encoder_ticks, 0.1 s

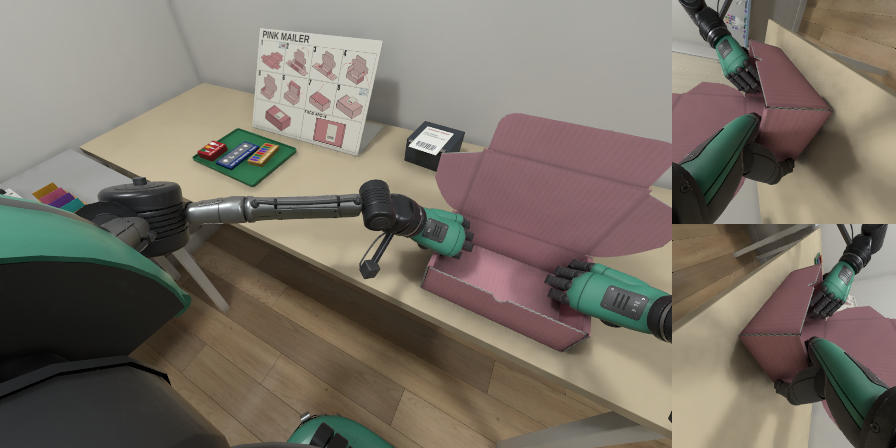R joints 46 60 -61 107 72 -31 -63, 526 -159 806, 60 -2 -80, 3 100 0, 11, tips 16 40 124, 21 65 124, 4 67 124, -12 67 121, -27 68 109. L joints 54 49 -69 107 53 -34 -42, 528 75 808, 60 2 -80, -4 100 0, 15, tips 15 -36 124, 22 -65 126, 4 -67 124, -12 -67 122, -27 -68 110. Torso joints 240. Base. Head 32 42. Camera 126 44 1290, 54 39 -75, 52 -85 -7
2575,2727,1355,3266,2865,1690,1326,11,16,40,124,21,65,124,4,67,124,-12,67,121,-27,68,109,2658,2607,1258,3264,2650,1658,1565,15,15,-36,124,22,-65,126,4,-67,124,-12,-67,122,-27,-68,110,240,0,0,2048,2411,2527

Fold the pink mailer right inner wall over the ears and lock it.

2576,2727,1355,3266,2866,1690,1325,0,16,42,123,21,60,124,4,63,124,-12,64,121,-27,66,109,2657,2607,1258,3263,2649,1658,1565,12,15,-37,123,22,-65,126,4,-63,124,-12,-65,122,-27,-68,110,240,0,0,2048,2411,2527
